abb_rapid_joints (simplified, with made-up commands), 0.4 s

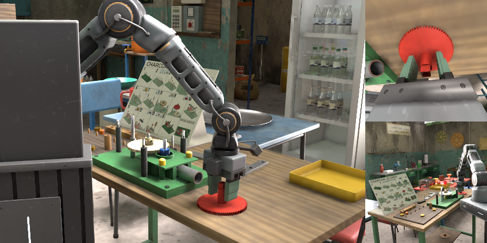R joints 108 39 100 0 41 -48, -88 -446 36, 0 1 -100, -87 -50 -1, 43. Torso joints 474. Base. Camera -1087 -109 474, 95 -22 -24, -22 -97 1
MoveAbsJ [108.4,39.3,100.2,0.0,41.1,-48.3], v10, fine, tool0;
g_MoveTo 43.5;
Set_torso [473.6];
Set_base [0.0,0.0,0.0];

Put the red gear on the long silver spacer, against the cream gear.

MoveAbsJ [108.5,39.3,100.4,0.3,40.7,-48.7], v10, fine, tool0;
g_MoveTo 3.5;
Set_base [0.0,-0.1,0.0];
